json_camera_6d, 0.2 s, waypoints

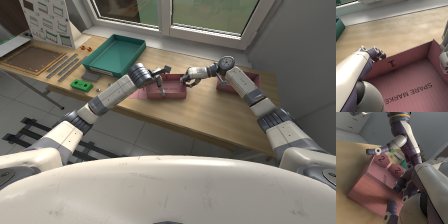R 91 -147 644, -50 43 75, -87 -24 -44, 0, tips 18 37 104, 19 58 107, 6 44 63, -10 43 56, -22 42 51. L -22 -153 634, 37 40 84, 3 90 -44, 96, tips 17 35 108, 22 -124 111, 4 -129 109, -12 -129 106, -29 -119 90. Base. Head 0 60. Camera 517, 0 -50 -87
{"right": {"position": [0.091, -0.147, 0.644], "rotation": [0.005, 0.869, -0.495, -0.865, -0.244, -0.437], "gripper": 0.000, "thumb": [0.018, 0.037, 0.104], "index": [0.019, 0.058, 0.107], "middle": [0.006, 0.044, 0.063], "ring": [-0.010, 0.043, 0.056], "little": [-0.022, 0.042, 0.051]}, "left": {"position": [-0.022, -0.153, 0.634], "rotation": [0.928, -0.193, -0.319, 0.035, 0.896, -0.442], "gripper": 0.096, "thumb": [0.017, 0.035, 0.108], "index": [0.022, -0.124, 0.111], "middle": [0.004, -0.129, 0.109], "ring": [-0.012, -0.129, 0.106], "little": [-0.029, -0.119, 0.090]}, "base": [0.000, 0.000, 0.000], "head": [0.000, 1.050]}

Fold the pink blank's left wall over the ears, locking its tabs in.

{"right": {"position": [0.091, -0.136, 0.663], "rotation": [0.010, 0.868, -0.497, -0.935, -0.168, -0.313], "gripper": 0.000, "thumb": [0.019, 0.050, 0.098], "index": [0.021, 0.044, 0.099], "middle": [0.006, 0.045, 0.063], "ring": [-0.010, 0.042, 0.057], "little": [-0.021, 0.042, 0.051]}, "left": {"position": [-0.021, -0.152, 0.639], "rotation": [0.928, -0.199, -0.315, 0.039, 0.893, -0.449], "gripper": 0.096, "thumb": [0.016, 0.033, 0.109], "index": [0.021, -0.123, 0.113], "middle": [0.004, -0.128, 0.109], "ring": [-0.012, -0.128, 0.107], "little": [-0.029, -0.118, 0.091]}, "base": [0.000, 0.000, 0.001], "head": [-0.001, 1.050]}
